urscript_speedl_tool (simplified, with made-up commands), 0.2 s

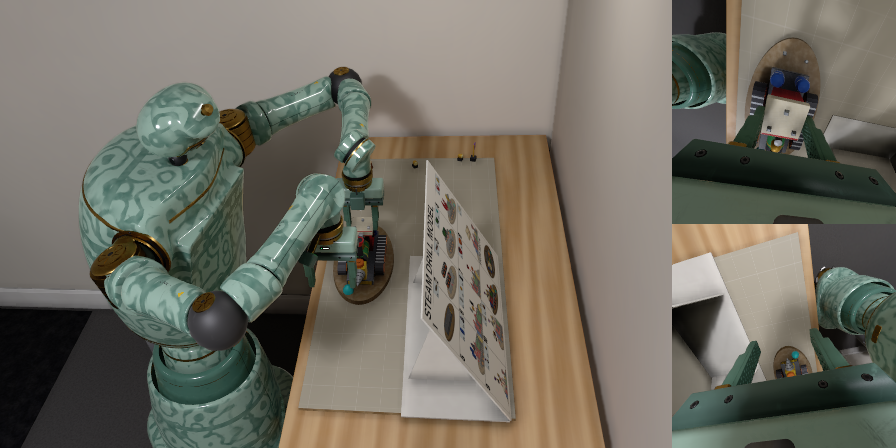R -100 943 956, 0 100 0, -99 0 13, 70. L -41 1052 1248, 0 100 -1, 99 -1 -12, 51. Base. Camera 1152, -6 64 76, 100 10 0

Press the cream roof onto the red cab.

right: speedl(in_tool([0.000, 0.000, 0.000, 0.00, 0.00, 0.00]), a=5)
right: rq_move(93)
left: speedl(in_tool([0.000, 0.001, -0.045, 0.00, 0.00, 0.00]), a=5)
left: rq_move(159)
set_base([0.000, 0.000, 0.00])
